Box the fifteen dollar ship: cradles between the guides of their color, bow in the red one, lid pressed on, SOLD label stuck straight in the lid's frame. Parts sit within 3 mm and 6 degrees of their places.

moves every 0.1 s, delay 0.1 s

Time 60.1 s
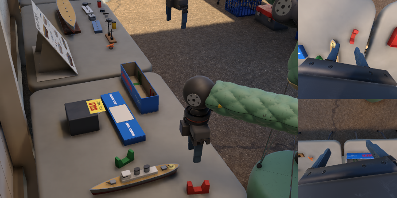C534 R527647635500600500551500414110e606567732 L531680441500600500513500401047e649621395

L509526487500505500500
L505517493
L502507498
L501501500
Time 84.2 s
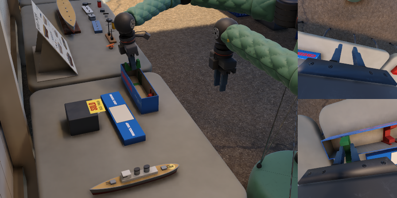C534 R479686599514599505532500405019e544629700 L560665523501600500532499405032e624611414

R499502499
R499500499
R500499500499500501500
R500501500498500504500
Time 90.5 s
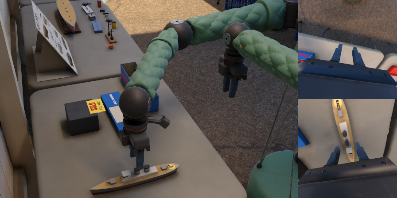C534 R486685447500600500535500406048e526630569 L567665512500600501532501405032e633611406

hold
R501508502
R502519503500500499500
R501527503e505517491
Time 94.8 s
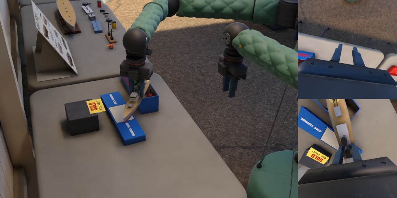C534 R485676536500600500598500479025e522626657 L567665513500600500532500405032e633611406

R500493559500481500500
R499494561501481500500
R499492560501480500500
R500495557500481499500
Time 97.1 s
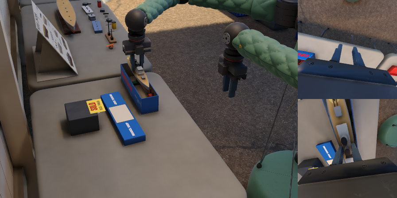C534 R484678582500600501595500532025e540626695 L567665513500600500532500405032e634611406

R501516499
R501522500
R502525500
R501523500
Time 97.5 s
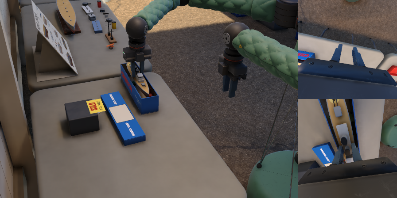C534 R484688582499600501595500532025e540629695 L566665513500600500532500405032e634611406

R501520500
R502513499
R502509499
hold
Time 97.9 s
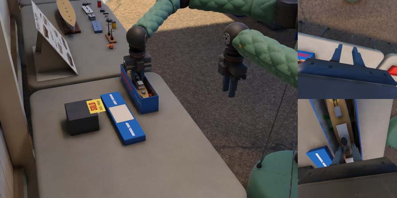C534 R484696582499600501595501532025e540632695 L567665513500600500532500405032e634611406

R501500500
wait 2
R501499500500500500510
R501499500500500500508
hold
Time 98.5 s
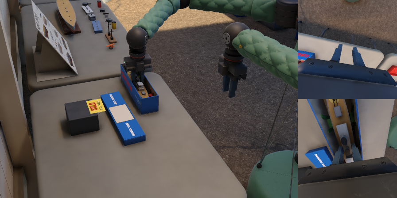C534 R484696582499600501595501532029e540632695 L567665513500600500532500405032e634611406

hold
R501493499
R502485499
R502474499e497493496
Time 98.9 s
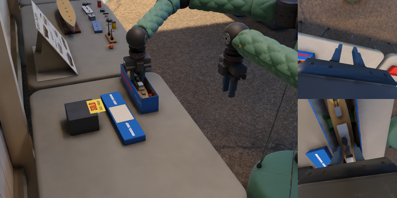C534 R484694582499600501595501532033e540631695 L566665513500600500532500405032e634611406

R501462499e496489495
R498458492500499500540e492489489
R495465482500499500540
R491478468500499500540
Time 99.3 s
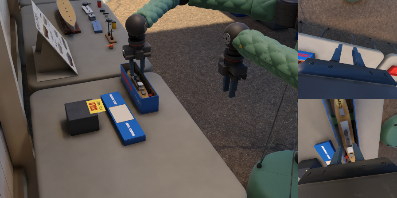C534 R483679578499600500594501533055e538627692 L567665513500600500532500405032e634611406

R487495455500499500537
R484507447500499500500
R483512445500499500500
R484513444500498500500e476505442
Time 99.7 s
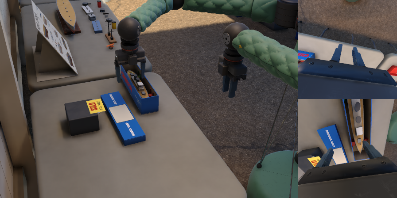C534 R475680556500600500594500535092e527628671 L566665512500600500532500405032e634611406

R485513447
R487513454499499501500
R490516464
R493515478
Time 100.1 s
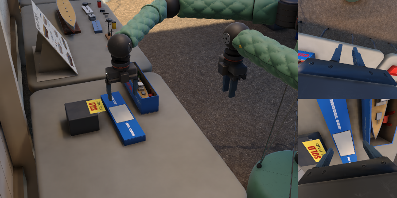C534 R469687536500600500593500536092e521631652 L566665513500600500532500405032e633611406

R497511490
R500506496
hold
R502499500500499500500
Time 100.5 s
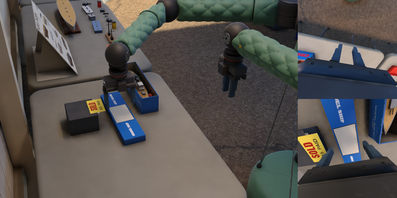C534 R468691533500600500593500536092e520632649 L567665513500600500532500405032e633611406

hold
R501498500
R501503500
R502513500
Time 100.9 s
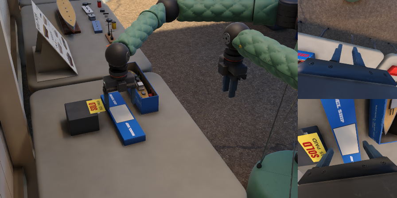C534 R468692533500600500593500537092e520633649 L567665513500600500532500405032e634611406

R502523500
R502528500e499513491
R502525500
R501516500
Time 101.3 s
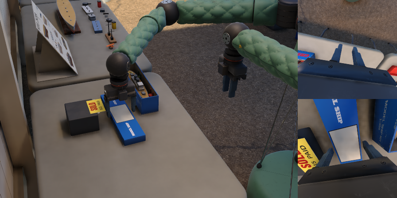C534 R468704533500600500593500537092e521637649 L566665513500600500532500405032e633611406

R501508500
hold
hold
R502497500500500501485
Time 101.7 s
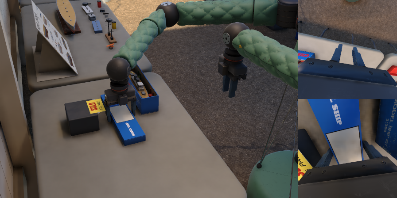C534 R468706534500600500593500537092e521638649 L567665513500600500532500405032e633611406

hold
R501498500
hold
hold
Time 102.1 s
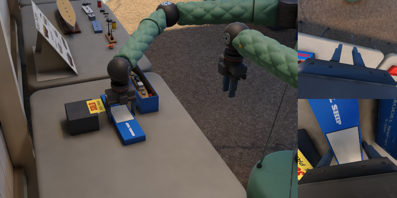C534 R468706534499600500593501537081e521638649 L567665513500600500532500405032e633611406

hold
hold
R501498500501500500495
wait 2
R501499500500500500500
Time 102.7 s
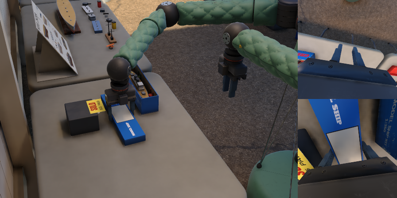C534 R468706534500600500593500537080e521638649 L567665513500600500532500405032e633611406

hold
R501494500
R502487500
R502474500
R502460501
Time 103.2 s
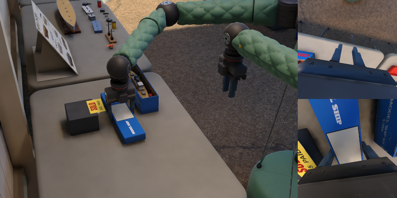C534 R468701534500600500593500537080e521636649 L566665513500600500532500405032e633611406

R504454507e499484501
R507459517500501501500e502484512
R511466530499501502500e507490527
R516477543498501502500e512496539
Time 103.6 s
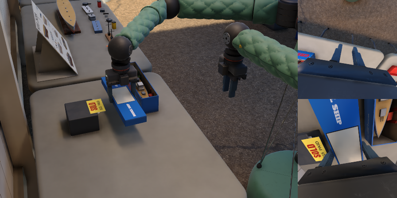C534 R471684541498600499593502536080e523629658 L567665513500600500532500405032e633611406

R519485552498501502500e517496548
R521489556498502502500
R521491554498502502500
R519491552499501502500
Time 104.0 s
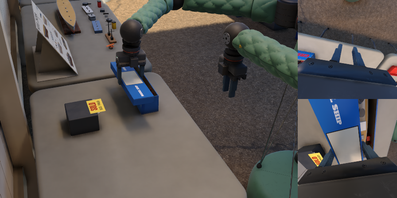C534 R479679564494600496594507534080e533627683 L567665513500600500532500405032e634611406

R517496547499501502500
R514502535499501502500
R509506522
R504507510
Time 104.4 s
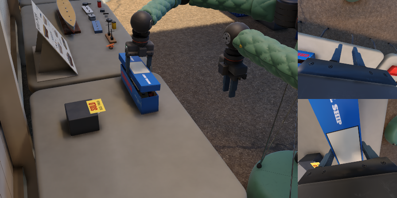C534 R485680580491599495594510533080e542628698 L567665513500600500532500405032e634611406

R502505503
hold
hold
hold
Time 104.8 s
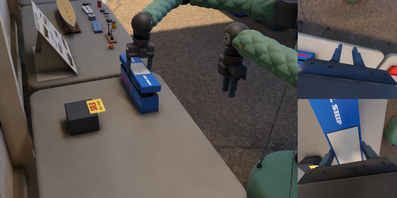C534 R485681582491599495594510533080e543628699 L566665513500600500532500405032e634611406

hold
R501501500499500501500
R501504500
R501505500
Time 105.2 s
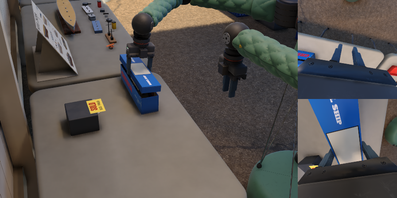C534 R485683582490599494594511533080e544629700 L567665513500600500532500405032e634611406

R501506500
R501505499
R500502499
R500500498
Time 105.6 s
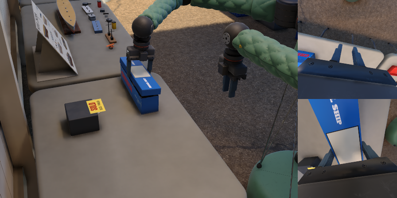C534 R485685581490599494594511533080e543629699 L566665513500600500532500405032e634611406

R500499497
R500501498501500498500e493500490
R500503499503500495500e491498488
R501504499504500494500
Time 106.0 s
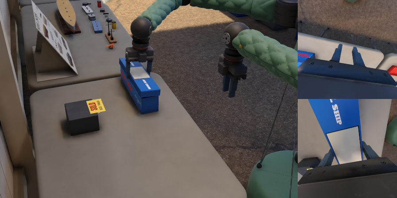C534 R484687581494600496594507533081e542629697 L567665513500600500532500405032e634611406

R501504499504500495500
R501504500502500497500
R502504501
R502506501
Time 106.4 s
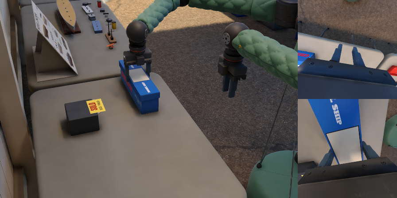C534 R484690581499600499594501533081e540629695 L566665513500600500532500405032e634611406

R502508500
R501508500
R501506500
R501505500
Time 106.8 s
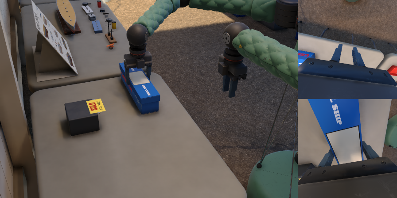C534 R484693581499600500594501533081e540630695 L567665513500600500532500405032e634611406

R501507500
R501508500
R501507500
R501504500
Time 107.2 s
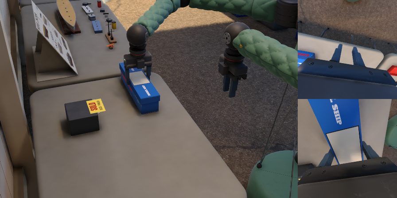C534 R484693581499600500594501533081e540631695 L567665513500600500532500405032e633612406

R501500500
hold
hold
hold
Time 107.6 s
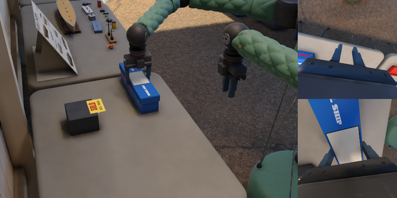C534 R484693581499600500594501533081e540631695 L566665513500600500532500405032e634612406

hold
R502500500500500500515
hold
hold
R501498499
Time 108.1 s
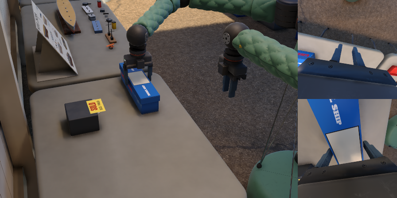C534 R484693581499600500594501533096e540631695 L566665513500600500532500405032e634611406

R501495499
R502489499
R501482499
R499472496499500501500
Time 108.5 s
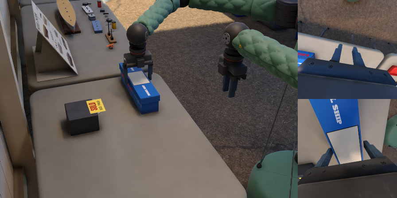C534 R484689581499600500594501533096e540630695 L567665513500600500532500405032e634611406

R497464490499500503460
R492467478498500507460
R486477465497500511460e484495475
R480488452495500514460e480499466
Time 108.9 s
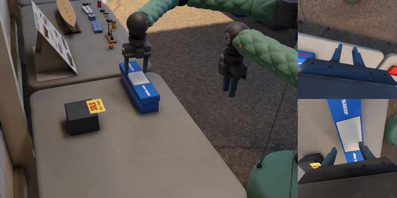C534 R480677572489599496594511532056e536627689 L567665513500600500532500405032e634611406

R477496444494500516464e478503460
R476501441494501518500e478505457
R476500442494501518500
R476499443494500518500
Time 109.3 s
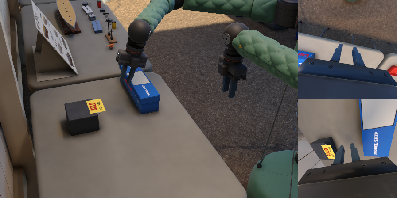C534 R469677547465593488588537530020e528628673 L566665513500600500532500405032e634612406

R477501446494500517500
R480504455495500514500
R483507466496500510500
R488508481498500506500
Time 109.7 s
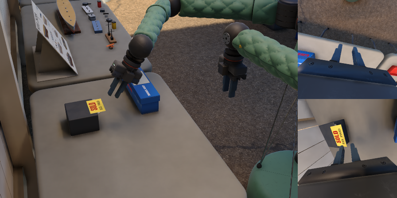C534 R459679527448583482579555526020e523632658 L566665513500600500532500405032e633611406

R494506493499500503500
R497502498
R500500500e498501492
hold
